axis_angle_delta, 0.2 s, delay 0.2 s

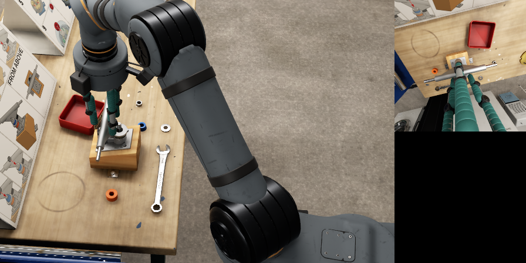R 489 -377 124, 1 -1 -100, 49 -87 1, 41. Camera 317 417 1076, -1 -63 -77, -100 -4 5

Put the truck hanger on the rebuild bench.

position: 0.0 0.0 0.0; rotation: -0.64 -0.72 -0.27 0.1; gripper: 0.1
